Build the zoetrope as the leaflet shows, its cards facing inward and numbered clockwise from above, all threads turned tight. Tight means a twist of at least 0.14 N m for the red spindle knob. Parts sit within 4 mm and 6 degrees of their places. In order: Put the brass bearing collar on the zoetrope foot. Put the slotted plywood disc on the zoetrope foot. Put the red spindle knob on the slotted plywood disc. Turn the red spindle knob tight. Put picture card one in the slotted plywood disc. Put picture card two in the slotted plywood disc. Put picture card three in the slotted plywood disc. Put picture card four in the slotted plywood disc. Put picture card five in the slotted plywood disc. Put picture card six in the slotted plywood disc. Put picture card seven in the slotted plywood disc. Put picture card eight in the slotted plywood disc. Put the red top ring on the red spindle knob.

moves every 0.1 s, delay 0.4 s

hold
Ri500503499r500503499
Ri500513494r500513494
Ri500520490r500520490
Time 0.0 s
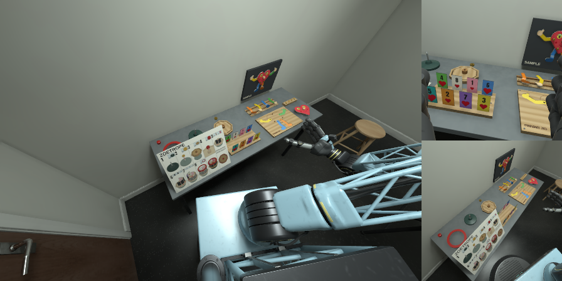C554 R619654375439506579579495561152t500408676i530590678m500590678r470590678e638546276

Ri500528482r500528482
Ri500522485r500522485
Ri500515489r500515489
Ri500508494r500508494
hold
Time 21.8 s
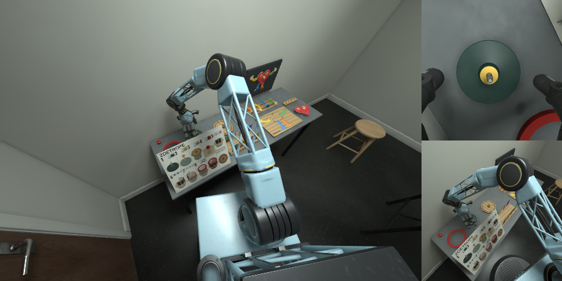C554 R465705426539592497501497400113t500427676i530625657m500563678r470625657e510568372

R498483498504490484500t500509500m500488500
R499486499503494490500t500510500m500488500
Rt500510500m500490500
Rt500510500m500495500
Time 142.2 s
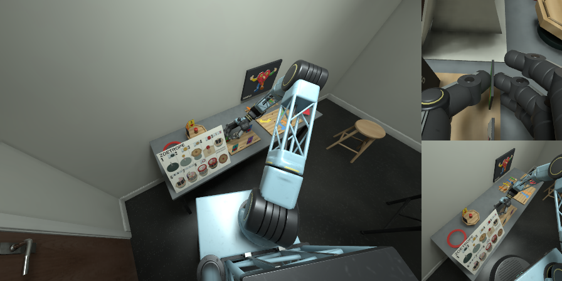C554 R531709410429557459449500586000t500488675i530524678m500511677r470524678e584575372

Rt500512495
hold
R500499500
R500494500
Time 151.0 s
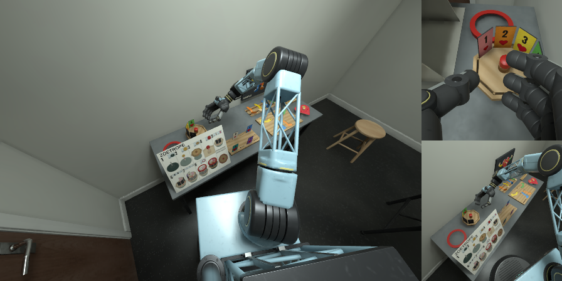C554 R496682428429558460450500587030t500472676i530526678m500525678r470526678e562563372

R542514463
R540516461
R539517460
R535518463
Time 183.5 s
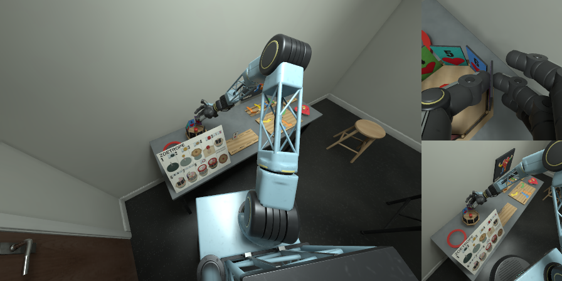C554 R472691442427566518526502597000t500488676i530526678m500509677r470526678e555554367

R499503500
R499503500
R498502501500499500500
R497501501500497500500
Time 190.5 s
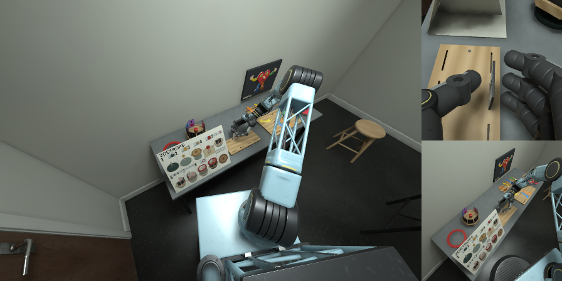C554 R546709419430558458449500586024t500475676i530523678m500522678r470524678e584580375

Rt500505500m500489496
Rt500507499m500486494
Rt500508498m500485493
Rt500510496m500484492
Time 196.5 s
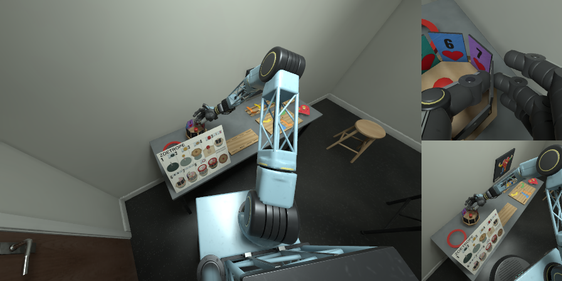C554 R470697441419558509509498600000t500489676i530523678m500509677r470524678e559565374

R500489502
R500490504
R500491505
hold
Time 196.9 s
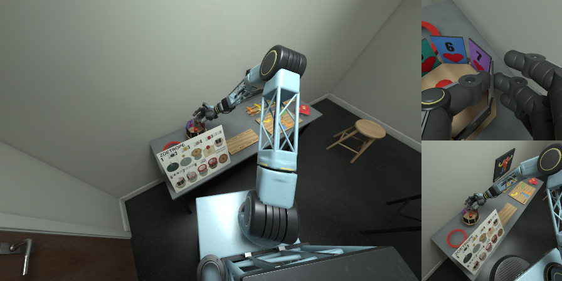C554 R470695441419558509509498600000t500489676i530523678m500509677r470524678e559563373

hold
R500500500
hold
R499500500500500499500
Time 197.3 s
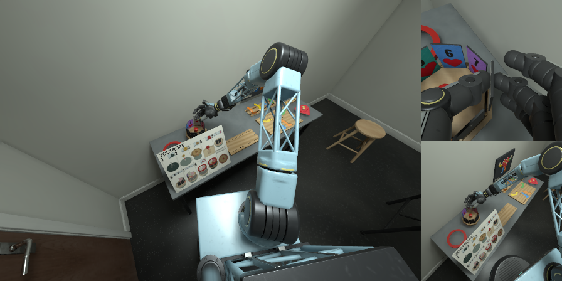C554 R470691443419558509509498600000t500489676i530523678m500509677r470524678e558561371

R496500499499500494500
R494500497498500490500
R494500497498500492500
R498502498
R502504499
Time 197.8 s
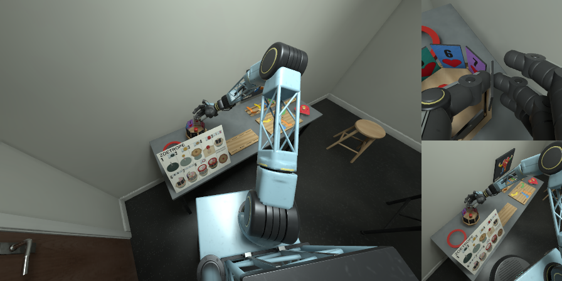C554 R470691443420559509509498600000t500489676i530523678m500509677r470524678e558561371

R501504499
R499503499
R499503500
R499502500e496501501
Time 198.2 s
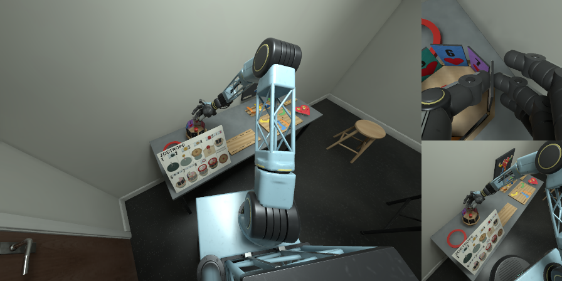C554 R469691442425566507509499600000t500489676i530523678m500509677r470524678e551557370

R497502500501499500500
R496501501501496500500
R496501501500494500500
R497501500500492501500
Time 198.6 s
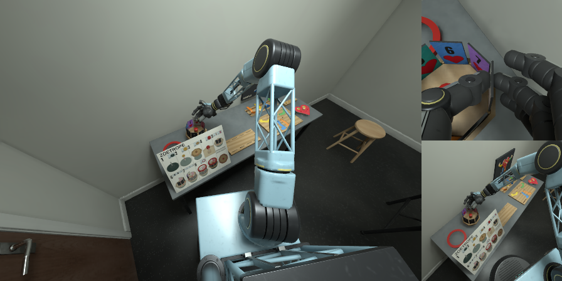C554 R469693442426566507509500600000t500489676i530523678m500509677r470524678e550558370

R497503500500492502500
R499506500500493504500
R500508500500494506500
R502508499501497507500
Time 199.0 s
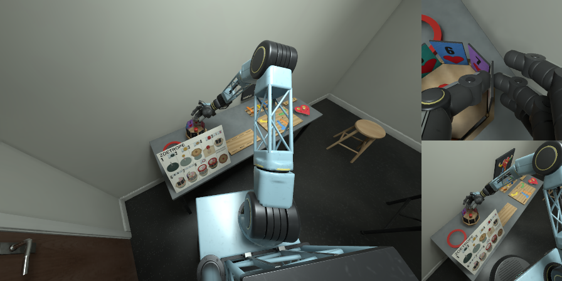C554 R467694442425566504504499600000t500489676i530523678m500509677r470524678e548559371

R504507499501499506500
hold
hold
hold
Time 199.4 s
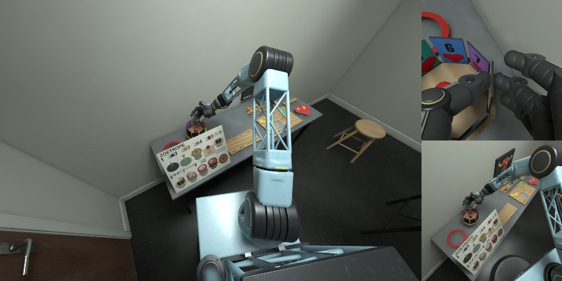C554 R467696442422562496494499600000t500489676i530523678m500509677r470524678e550565375

hold
Rt500501500m500498499
Rt500501500m500499500
Rt500499500m500500499
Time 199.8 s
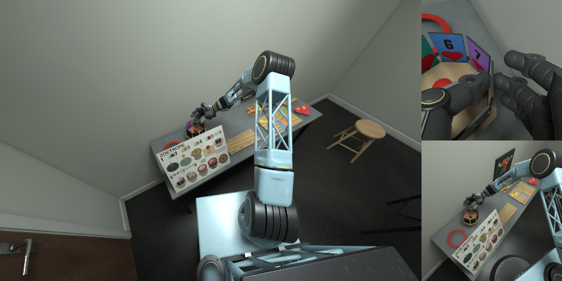C554 R467697441419558496493497600000t500489676i530523678m500509677r470524678e553568376

Ri500501500m500500499r500501500
Rt500499499i500502500m500500499r500502500
Rt500499500
Rt500496500i500505500m500503500r500505500
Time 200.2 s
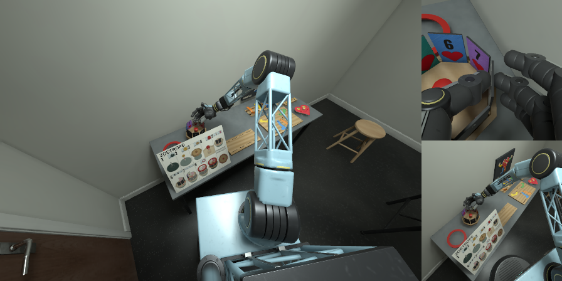C554 R467697441419558496493497600000t500488676i530523678m500511677r470524678e553568376

Rt500488500i500507500m500512501r500508500
Rt500483500i500510500m500516501r500510500
Rt500486500r500508500
Ri500504500r500504500
Rr500501500
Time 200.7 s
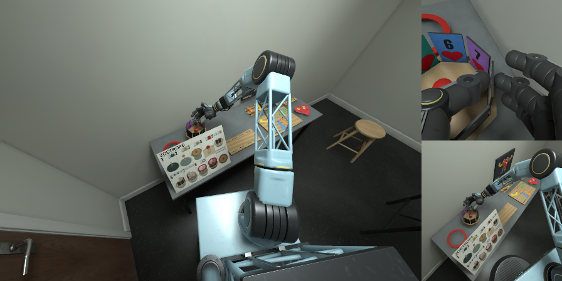C554 R467697441419558496493497600003t500486676i530526678m500512677r470526678e553568376

R501497500i500499500r500499500
R501487500i500498500r500498500
R499476500i500497500r500497500
R493470501500500499500i500496500r500497500
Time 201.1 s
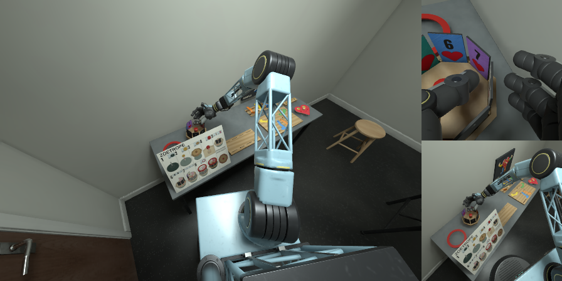C554 R467697441419558496493497600033t500471676i530535678m500527678r470536678e553568376

R486471501500499496500r500497500
R475474500500498491500i500497500r500497500
R466480497501497487500i500497500r500497500
R461489491501497484500r500497500
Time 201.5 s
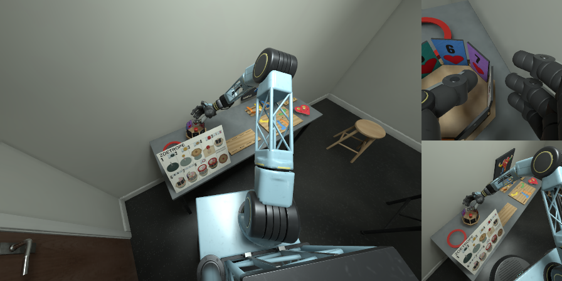C554 R468694441419558496493497600035t500470676i530534678m500528678r470535678e553565374

R461499486502497482500e453483485
R463507481502496481500e458489487
R465513478503496481500r500499500e459493488
R465519475503496480500e458497489
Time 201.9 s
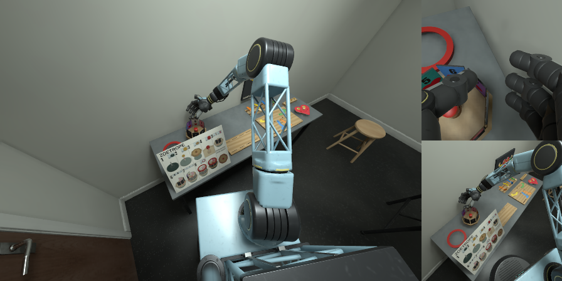C554 R459682441426567495491498600035t500470676i530530678m500528678r470531678e542555369

R466522472503496480500e457501489
R469526471503496481500e455504489
R472529470504496481500e452507489
R474530470504496480500e451510488
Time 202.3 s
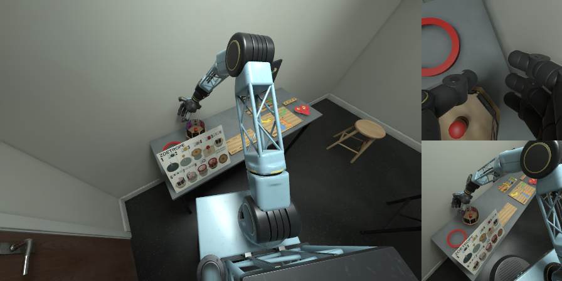C554 R444685434446584493485499599035t500470676i530528678m500528678r470529678e523550363

R475531469504496481500e452514488
R476534469504496482500e454519490
R480537472504497484500e458523494
R486536480503498489500e467523497
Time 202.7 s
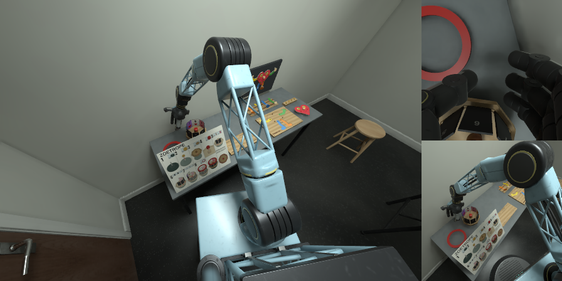C554 R432696422470595494479499598035t500470676i530528678m500528678r470528678e506552359

R493530489
R498517496
hold
R500500499
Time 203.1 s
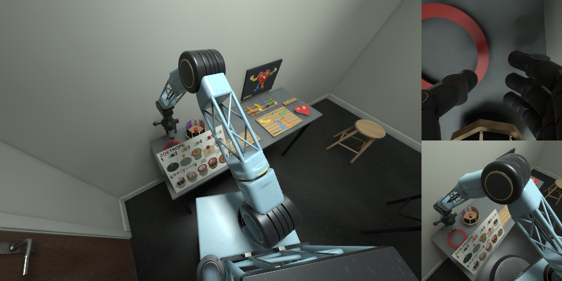C554 R423710411495600499474500597035t500470676i530528678m500528678r470528678e488559356

hold
hold
R502506500500500499500
R503512500
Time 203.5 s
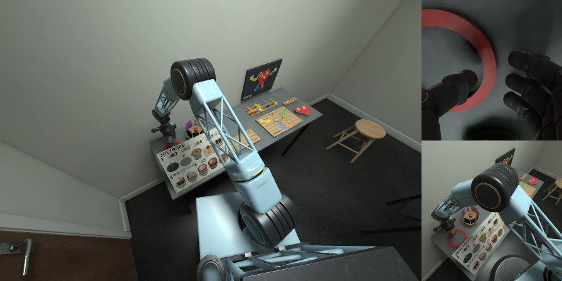C554 R421718408499600500473500596035t500470676i530528678m500528678r470528678e482564356

R503515500
R501512500
R501511499
R500510500
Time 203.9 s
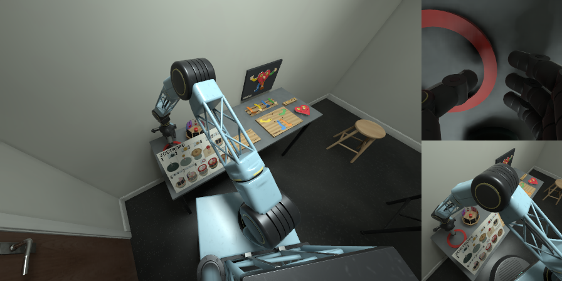C554 R421718408500600500473500596035t500470676i530528678m500528678r470528678e482565356

R500506500
R500502500
hold
hold
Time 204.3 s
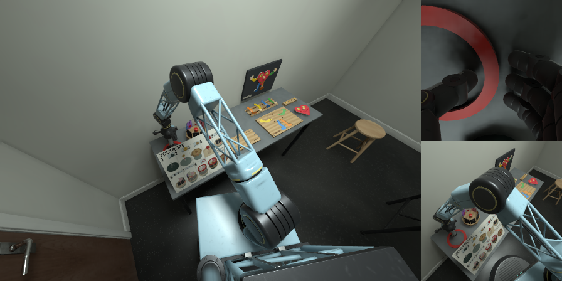C554 R422724408500600500473500596035t500470676i530528678m500528678r470528678e480568358

Rt500503500i500497500m500497500r500497500
Rt500506500i500493500m500494500r500494500
Rt500510500i500490500m500491500r500491500
Rt500511500i500489500m500489500r500489500
Rt500511500i500495500m500490500r500490500
Rt500504500i500495500m500495500r500495500
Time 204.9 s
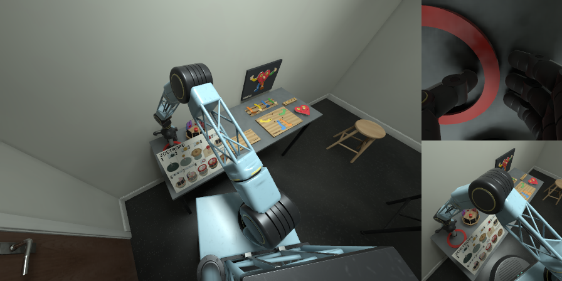C554 R422725408500600500473500596035t500470676i530528678m500528678r470528678e480569358

Rt500501500i500499500m500499500r500501500
Rt500510495i500494498m500494497r500497498
Rt500521490i500490496m500488495r500491496
Rt500529486i500486494m500484493r500486494
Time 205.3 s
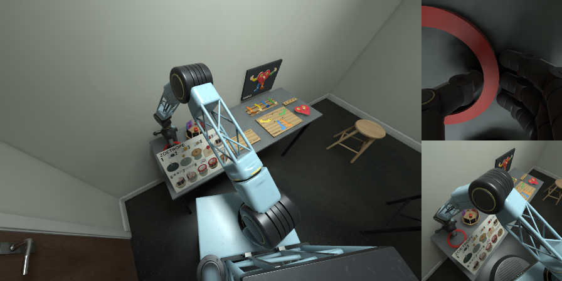C554 R422725408500600500473500596018t500478676i530518678m500519678r470518678e480569358

R500498500t500527487m500483493
R500491500i500488495
R500482501i500487495m500482493r500489496
R501476501500499500500
